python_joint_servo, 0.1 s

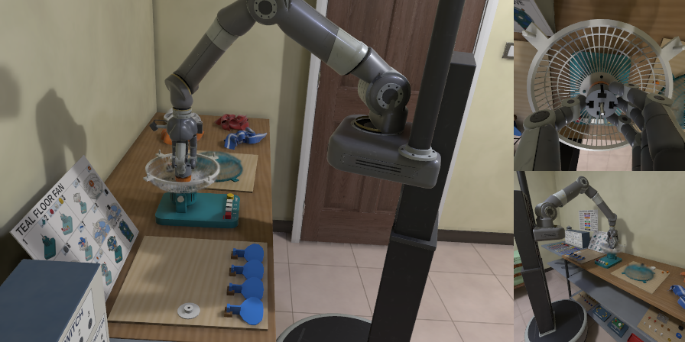R joints -23 51 -23 92 13 48 43, 656 64 183, 1 -2 -100, 40 -91 2, 48, tips 0 -33 175, 30 24 176, 0 38 179, -30 24 176. Torso joints 909. Base. Camera -50 1240 805, 32 -85 -42, -93 -37 6
arm.servo_j([-0.402, 0.897, -0.396, 1.606, 0.224, 0.833, 0.746])
arm.gripper.move(0.048)
arm.move_thumb(0.000, -0.033, 0.175)
arm.move_index(0.030, 0.024, 0.176)
arm.move_middle(0.000, 0.038, 0.179)
arm.move_ring(-0.030, 0.024, 0.176)
torso.move(0.909)
base.move(0.000, 0.000, 0.000)

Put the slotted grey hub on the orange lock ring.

arm.servo_j([-0.403, 0.896, -0.397, 1.607, 0.223, 0.834, 0.746])
arm.gripper.move(0.053)
arm.move_thumb(0.000, -0.036, 0.175)
arm.move_index(0.030, 0.027, 0.176)
arm.move_middle(0.000, 0.041, 0.179)
arm.move_ring(-0.030, 0.027, 0.177)
